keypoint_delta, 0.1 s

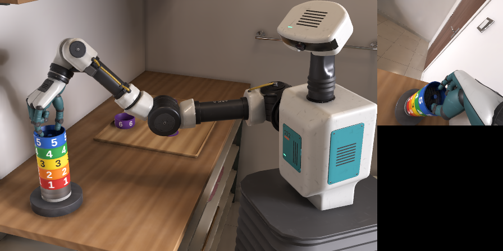R -366 500 1028, -1 100 0, -58 0 -81, 24, tips 15 20 124, 16 73 125, 6 44 74, -10 41 66, -22 39 60. Base. Camera 1543, 2 42 91, 100 -4 0

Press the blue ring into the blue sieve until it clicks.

R498498500506499504501500497t501498500i500503501m500500500r500500499l500500500 B500500500
